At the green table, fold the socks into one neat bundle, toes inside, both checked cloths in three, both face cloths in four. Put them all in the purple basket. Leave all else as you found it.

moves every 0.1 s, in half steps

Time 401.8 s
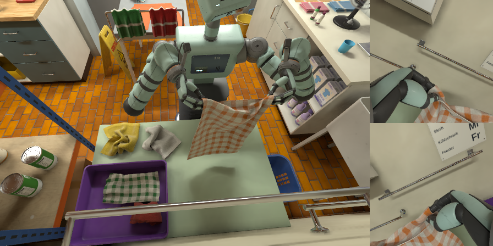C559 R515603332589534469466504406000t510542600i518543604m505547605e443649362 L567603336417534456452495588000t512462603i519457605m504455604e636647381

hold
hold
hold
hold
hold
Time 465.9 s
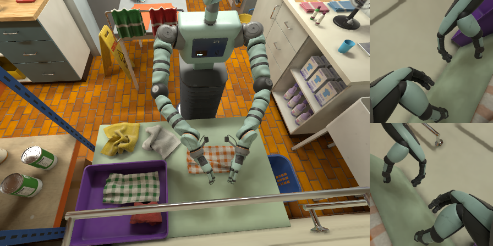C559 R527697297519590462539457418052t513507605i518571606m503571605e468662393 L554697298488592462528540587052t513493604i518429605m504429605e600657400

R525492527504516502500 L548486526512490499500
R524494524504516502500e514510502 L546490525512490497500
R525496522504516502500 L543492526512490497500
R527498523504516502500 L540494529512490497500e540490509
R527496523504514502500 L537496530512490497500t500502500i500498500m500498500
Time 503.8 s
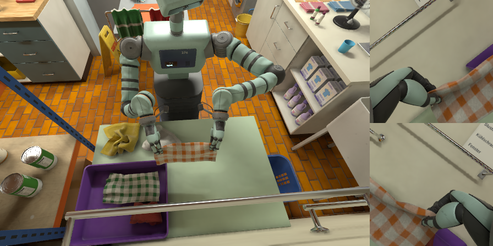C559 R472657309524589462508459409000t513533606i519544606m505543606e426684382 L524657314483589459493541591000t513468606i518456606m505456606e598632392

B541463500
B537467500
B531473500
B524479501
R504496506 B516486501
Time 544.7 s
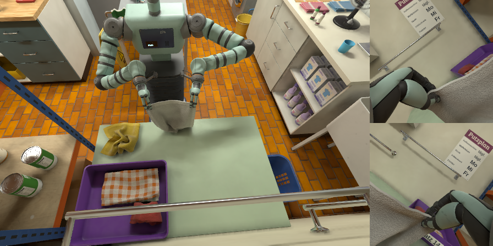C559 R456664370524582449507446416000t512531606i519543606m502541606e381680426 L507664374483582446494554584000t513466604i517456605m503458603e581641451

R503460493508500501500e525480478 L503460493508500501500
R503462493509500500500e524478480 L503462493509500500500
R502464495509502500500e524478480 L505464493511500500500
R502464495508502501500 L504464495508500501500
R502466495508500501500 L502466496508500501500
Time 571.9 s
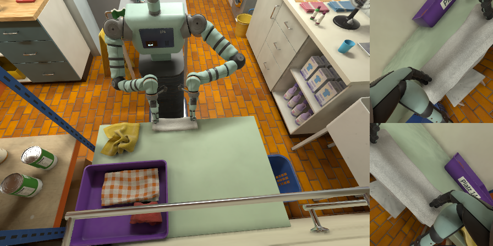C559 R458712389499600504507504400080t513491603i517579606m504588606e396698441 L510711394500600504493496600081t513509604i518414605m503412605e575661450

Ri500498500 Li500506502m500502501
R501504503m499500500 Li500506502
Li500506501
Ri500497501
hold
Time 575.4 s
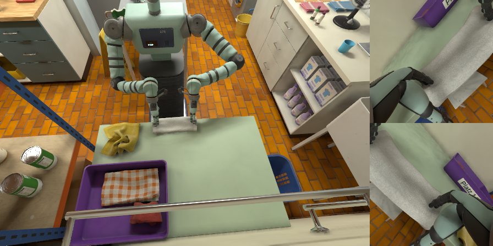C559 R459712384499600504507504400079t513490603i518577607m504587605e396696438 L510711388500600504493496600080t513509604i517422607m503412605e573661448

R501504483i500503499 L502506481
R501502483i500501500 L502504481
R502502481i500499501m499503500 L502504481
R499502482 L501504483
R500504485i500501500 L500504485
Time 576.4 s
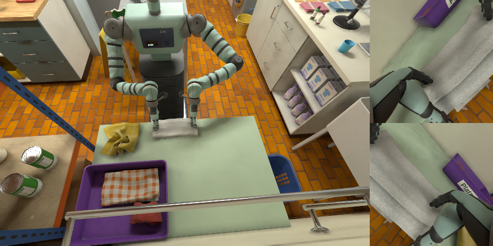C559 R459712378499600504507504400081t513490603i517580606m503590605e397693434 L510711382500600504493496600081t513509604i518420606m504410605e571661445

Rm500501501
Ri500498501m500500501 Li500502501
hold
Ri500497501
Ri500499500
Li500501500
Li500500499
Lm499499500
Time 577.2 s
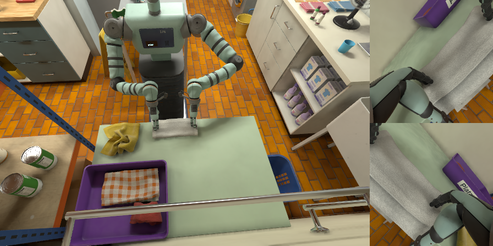C559 R459712378499600504507504400081t513491603i517580606m503589606e397693434 L510711382500600504493496600081t513509604i517420606m504411605e571661445

Ri500498500m500500499 Li500499500
Li500501501m499500500
Ri500498501 Li500502501
R499502502 Li500501500
hold
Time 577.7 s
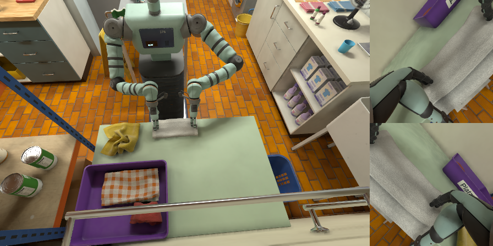C559 R459712378499600504507504400081t513491603i517579606m504589605e397693434 L510711382500600504493496600081t513509604i517420607m503411605e571661445

Ri500498500 Li501500500
Lm500500499
Ri500499500m499499501
hold
Ri500499500 Lm500500501
hold
Li500499500
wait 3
Li500499499
Ri501498500 Li500498499m500501501
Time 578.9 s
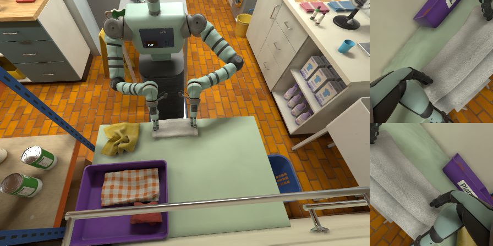C559 R459712378499600504507504400081t513491603i517580606m503589605e397693434 L510711382500600504493496600081t513509604i518420606m503411605e571661445

hold
Ri500497501 Li500499500
Ri500498501m500499500
Ri500497501 Li500501500
Lm500501500
Ri500498500m500499500
Li500502501
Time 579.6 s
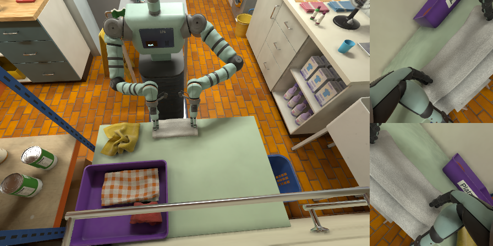C559 R459712378499600504507504400081t513491603i518579606m503589605e397693434 L510711382500600504493496600081t513509604i518419606m503411605e571661445

R499498502i500499500 L498502504i500501500
R498492504m500499501 L498494505i500502501
R500488504 L498490505i500502500
R499488506 L498490505
R499494513492500499500i500507499m500501500 L497496512494500499500i500497500e507496505
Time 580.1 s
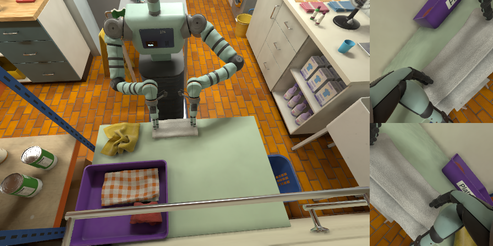C559 R459709379500600504507504400080t513491603i517578607m503588606e397693434 L510710383500600504493496600080t513509604i517421606m503412605e571660445

R497500521477500497500i500509498e468510514 L497502521478500501500i500493499
R496506529470500493500i500508498 L499506528469500501500i500492498
R495510535468498493500 L499508532466502502500m500499500
R495512535466498494500 L496512533464502502500
R496514529466500494500i500501500 L496514529464500502500
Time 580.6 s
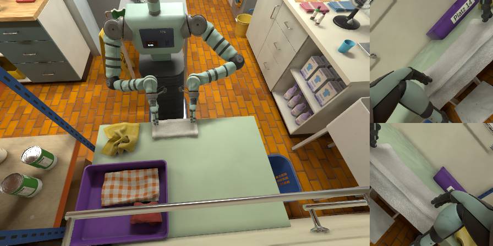C559 R458712386505596474507474404081t513491603i518588605m503589606e387697441 L510712390498597474493525596081t513509604i517416606m503411606e576667455

R497514523466500492500t500501501i500499501m500498500 L497514521464500502500t500499500i500497499m500502499
R498514514468498493500e464500512 L498516514466502502500
R498516510470496493500t500503501i500498501m500497500e466496507 L500516511469504501500t500497501i500498499m500499500
R497516507470496493500e472498509 L500516509467504501500t500499501i500499500m500501501
R499516508468496493500i500498500m500501499e477500512 L500516509466504502500t500496501m500502501
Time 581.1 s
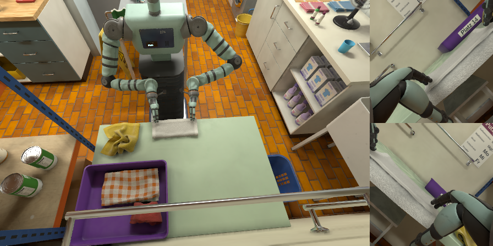C559 R458715388512584447507446416080t513493604i518586605m503586606e378698445 L509715392495584446494554584080t513507604i517416606m503412605e577675465

R499514508468496493500t500506501i500495501m500499500e484500512 L501516507468504503500t500492501i501500500m500505500
R498514505468496493500t500502500i500501500e487500510 L499514506468502503500t500497500i500499500m500501500
R498512505469496491500t500503500i500502499e491502509 L499514506467502501500t500499500i500501500
R498512504470496493500t500509501i500499500m500496500e496504509 L500512504467504501500t500492501i500505501m500503500
R498510504469496495500t500502500i500500499m500496500e500504504 L501508503467504501500t500499500i500499500m500502500
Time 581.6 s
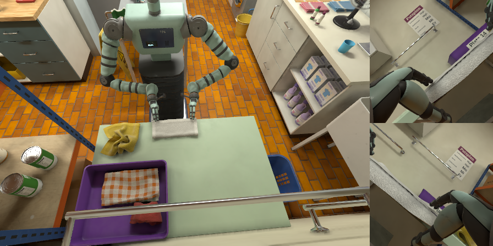C559 R458718388520563425505423436068t513501605i517579607m504583606e375698448 L510718392491563423496577564068t513499605i517421607m503416605e575682472

R499508502468496494500t500503500i500496499m500496500e503504503 L499508502467504501500t500498500i500502499m500504500
R498508499468496494500t500500499m500495500e507504503 L500508500468504499500t500500499i500503498m500505500
R499508497469496495500t500501499i500497498e511504500 L501508498468504499500i500505499
R499508497469496495500t500502500i501501499m500495500e515506500 L500508496470504500500t499498499i500503498m500505500
R498506495469496495500t500504500i500498500m500495500e518506499 L501506494470504500500t499496500i500505499m500505500
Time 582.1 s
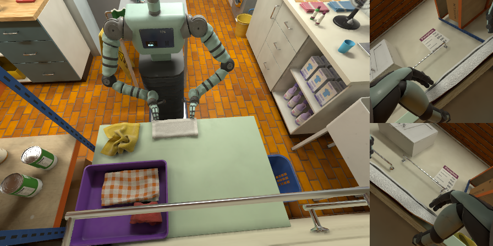C559 R458720387525537411503407463062t513502605i518576606m504577605e377700449 L510720391488538408498592538061t513498604i517425606m503423605e570689474

R499506493469496495500t500505500i500496500m500495500 L501504494467504501500t500495500i500503500m500505500
R501504494476498496500i500497500m500495500 L500504496474504499500t500495500i500504500m500505500
Rt500503500i500497500 Lt500498500i500501500m500501500
Rt500502500i500499500m500499500 Lt500490500i500507500m500503500
Rt500510500i500494500m500497500 Lt500498500i500501500m500501500
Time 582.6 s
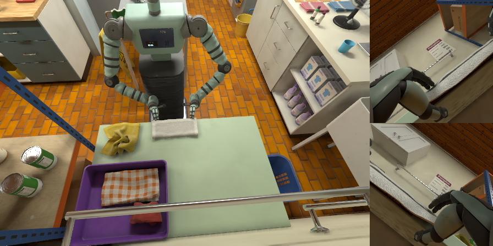C559 R458720386527523407501403476051t513508605i518572606m504571606e381701449 L510720390486524404499597524048t513490605i517431606m503428606e566692473

Rt500499500i500501500m500499500 Lt500491499i500506499m500505499
Rt500506500i500497500m500497500 Lt500503500i500498500m500501500
R498498499496498500500t500496500i500501500m500501500 L501498498497500501500m500501500
R500496496491498500500t500498500 L502496495491500500500
R499496493487500499500 L503494493487500499500
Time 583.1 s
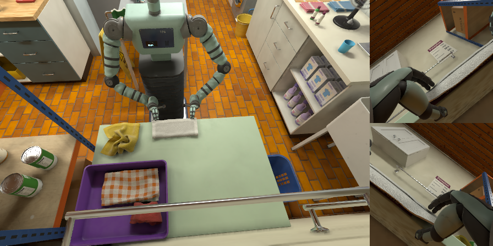C559 R458719385528519406502402480049t513509605i518570606m504571606e381700448 L510720389486520403499598520049t513491605i517430606m504429605e565693472

R498496495487500499500 L501492494485500500500
R499494497489500500500t500501500i500499500m500499500 L500492496489500500500t500498500i500501500m500501500
R499492497494500499500t500507499i500496499m500497499 L501492498494500499500t500493500i500504500m500502500
R501490498t500503500i500496500m500496500 L500490500t500497500i500503500m500504500
R500490500498500499500t500508499i500495499m500496499 L500490500497500501500t500493499i500505499
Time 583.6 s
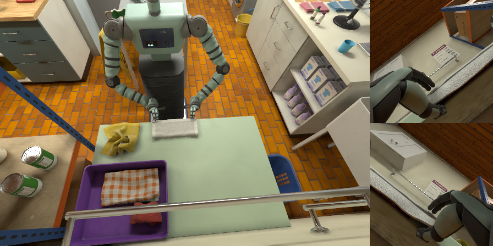C559 R458717383528513405501401487042t513513604i517567605m504568605e383700448 L510717387486513402499599513042t513487605i517433606m504432605e563693471

R499490502t500501500i500498500m500498500 L500490500t500499500i500502500
R498490504t500503500i500498500 L499490502t500497500i500502500
R498492504t500509499i500494500m500497500 L498490504t501492499i500506499m500504499e507494494
R500492504t500501500i500498500m500496500 L498492505t500500499i500501500m500502500
R500492504t500506500i500496500m500497500 L500492504t500493499i500505500m500503500
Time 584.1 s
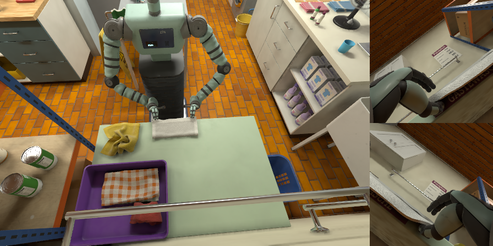C559 R458715384528512405501401487031t513519604i517562605m504564605e382700447 L510715388486512402498599513033t513482604i517438605m504436605e565692471

R498492504t500498500i500499500 L500492504t500494499i500505500m500503500
R498492504t500501500 L498492504503500499500t500499501i501503500m500504500
R499494502502500501500t500505499i500496499m500498500 L498494504t500497500i500504500
R499496502504500502500t500500501i500498500 L499496502502500501500t500502501i501500500
R499498502504500500500t500500501m500496500 L500498500504500502500t500499500i500501500
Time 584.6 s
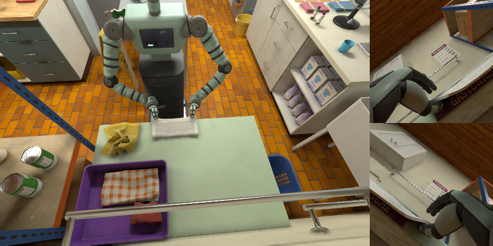C559 R458714384528515405502401485026t513521604i517558605m504561605e380700447 L510714388486514402498599515025t513478604i518443605m504440605e566691471

R499498502504500500500t500500501i500498501m500496501 L500498500504500500500t500493499i500505499m500503499
R500498500t500501499i501500500m500498500 Lt500501500i500499500m500501500
R500498500502500501500t500509498i500495499m500498499 L499500502503500499500t500494499i500504500m500502500
R499500502503500499500t500503500i500497500m500497500 Lt500501501i500500501
R499502502503500499500t500503500i500496500m500496500 L499500502502500501500t500498500i500504500m500504500
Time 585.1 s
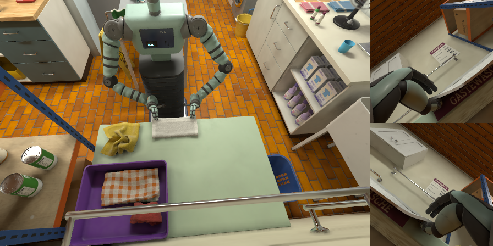C559 R458714384528517406501402482018t513526604i518555605m504557605e380699447 L510714388486517402499598518018t513475604i518445605m504442605e567691471

R499504502502500501500i500497501m500496501 L499502502502500501500t500499501m500504500
R499504502502500501500t500503500i500496500m500495500 L499504502502500501500t500497500i500504500m500504500
R498504504m500495500 L499504502502500501500t500497500m500504500
R500504504t500506499i500495499m500498499 L500504504t500496500i500504500m500504500
R501504503502500501500t500500501i500498500m500498500 L500504504503500499500m500505500
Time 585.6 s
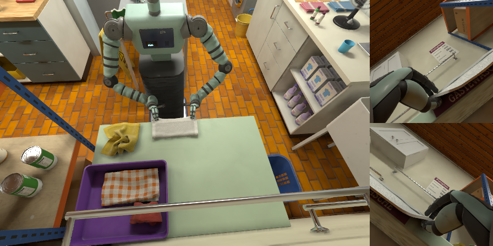C559 R458715384528519406502402481008t513529604i518549605m504551605e380700448 L510715388486519403498598519009t513471604i518451605m504448605e567691471

R499502502t500503500i500496500m500495500 L499504502t500496500i500505500m500505500
R499502502503500499500i500496500m500496500 L499502502502500501500t499496500i500505500m500505500
Rt500505500i500495500m500495500 Lt499496500i500505500m500505500
Ri500495500m500495500 Lt500496500i500506499m500506499
Rt500504500i500495500m500494500 Lt500495500i500507499m500507499
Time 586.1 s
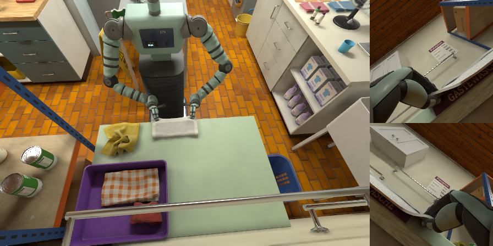C559 R458716384528520406501402479002t513531605i518545606m504547606e380700448 L510715388486520403498598521003t513468605i518454606m503452606e567691472

R499498502t500506500i500494499m500493499 Lt500493500i500505499m500507499
Rt500507500i500493498m500498499 L500500500t500492499i499502499m500502498
Rt500508498i499495498m500495497 Lt500488496i498509497m500507497
Rt502519493i498487495m500490496 Lt502475491i497518493m501512495
Rt503529486i497481491m501487494 Lt504466484i497524488m501516493
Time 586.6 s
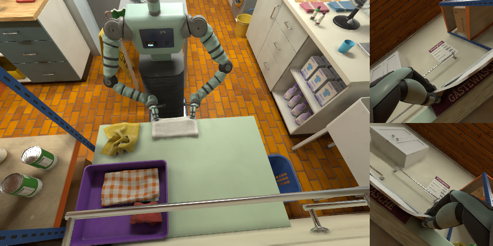C559 R458715384528520406501402479000t512531606i518543606m503545606e380700448 L510715388486520403498598520000t513467606i519456606m504454607e567691472

Rt504534483i497478489m501486493 Lt504465483
Lt503465483i495523488m500515492
hold
hold
hold
R497492501504500500500 L499494502504500500500
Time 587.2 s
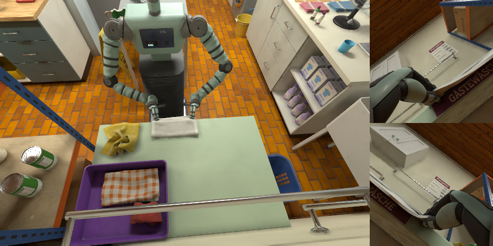C559 R458715385528520406502402479000t511533605i518542605m503543606e380700448 L510715388486520403498598520000t513465606i519455606m505455607e567691472

R498482504508500501500e486488492 L498484505509500500500
R500474504508500501500 L498476505511500500500m499514493
R500470504509500500500 L498470504510500502500
R499466502515500500500 L502466501513500501500
R499464497519500502500 L501464498519500502500
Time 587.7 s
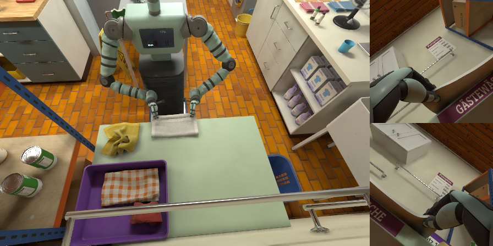C559 R458709385528530409502405469000t511533605i518541605m503542606e375697446 L510709389486530406498595531000t513465606i519455606m505456607e572685472

R499460493521500503500 L498460495521500503500e526464490
R500456491522500501500 L500456491522500501500
R500454489522500501500e489482480 L500454489522500501500
R500452489521500503500e493480477 L500452489521500503500
R500450489521500503500e496482481 L500450489523500502500
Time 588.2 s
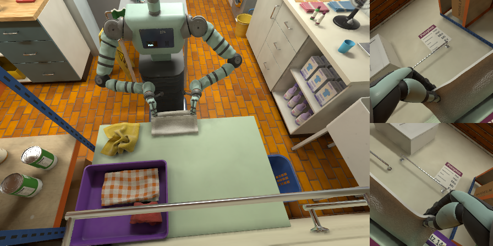C559 R458697382527549417504414450000t510533605i518541605m503543606e371692442 L510697386486549414496587550000t513465606i519455606m505456607e579676469

R501448492522500501500e501484483 L500448489523500502500
R501446494522500501500e504486480 L501446494521500503500
R501446494523500502500e508486477 L501444494521500503500
R499442493523500503500t506531484e515486476 L501442494523500502500
R499438493521500503500e519484476 L501440494523500502500
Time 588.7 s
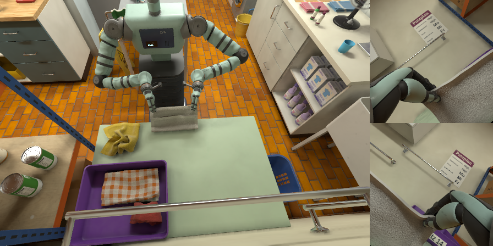C559 R458683380526566430506427432000t510533605i518541605m503543606e373688436 L511683384484566427495574568000t513465606i519456606m505456607e583662464

R501438494522502501500e527484473 L501438494522500501500
R501440494523502502500 L501438494522500501500
R500442496523500502500 L500442496523500502500
R501442498522500501500 L499442497523500502500
R500446500519500502500e544486474 L500444500522498501500
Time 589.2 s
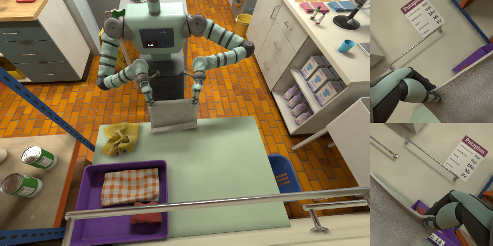C559 R458667379525580446506443418000t510534605i518541605m503543606e382684429 L511667382483580442494558582000t513465606i519456606m505456607e585646458

R499450502518502504500e547482473 L499448502520498500500
R498450504518502504500 L498450504520500500500
R499450506518500504500 L499452508518500499500
R500454509517502505500 L498452510518498499500
R500456511515502505500e569484487 L498454510520498500500
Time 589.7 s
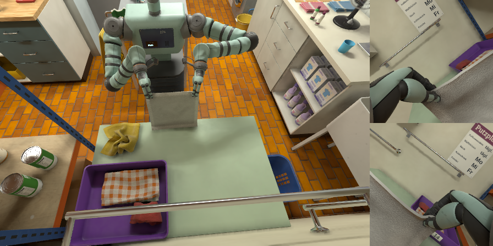C559 R458654380522589461507459409000t510534605i518541605m503543606e398680423 L510654384485589457493542590000t513465606i519456606m505456607e584633454

R499456513516502503500e563476486 L500456511518500499500
R497460512516502503500e558472487 L497458512517500501500
R499474508509500504500e536482492 L498474510
Re512492497
hold
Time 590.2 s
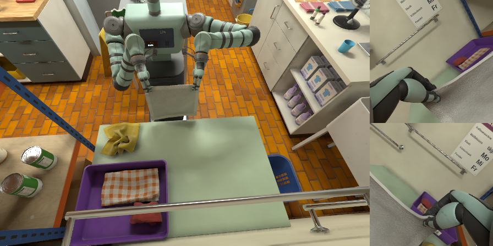C559 R458646382520594471508469405000t510534605i518541605m503543606e410676420 L510646386484593468493531595000t513465606i519455606m505457607e582626454

R497500503500502500500
L499498502501500498500
hold
hold
hold
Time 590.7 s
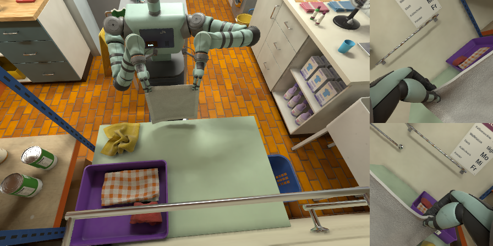C559 R458646382520594471507469405000t510534605i518541605m503543606e410676420 L511646386485594468493531595000t513465606i519455606m505457607e582625453

hold
hold
hold
hold
hold
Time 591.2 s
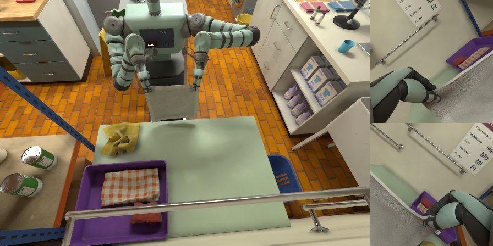C559 R458646382520594471507469405000t510534605i518541605m503543606e410676420 L511646386485594468493531595000t513465606i519455606m505457607e582625453

hold
hold
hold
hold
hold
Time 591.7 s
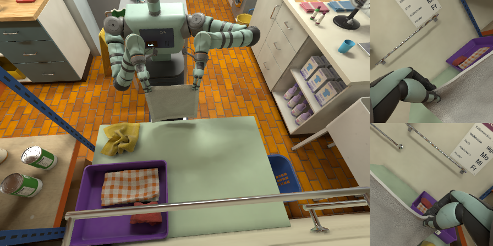C559 R458646382520594471507469405000t510534605i518541605m503543606e410676420 L511646386485594468493531595000t513465606i519455606m505457607e582625453

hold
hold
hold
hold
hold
